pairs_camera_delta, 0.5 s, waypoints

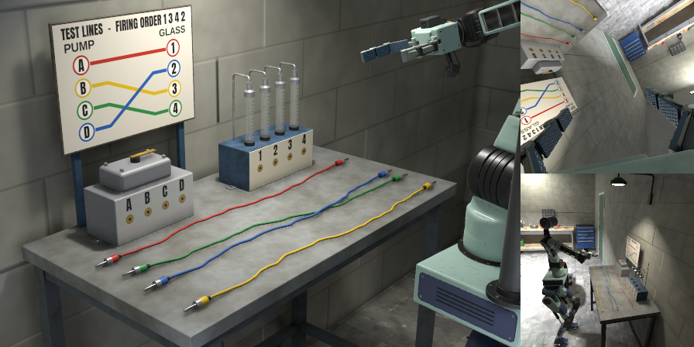R 265 -254 1590, -87 33 -37, 43 13 -89, 138. Base. Camera 1627, 0 -94 -35

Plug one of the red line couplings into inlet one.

position x=+0 y=+0 z=+1 rotation rx=-0.1 ry=-0.1 rz=+0.0 | base forward=+132 left=-35 turn_left=+4.7
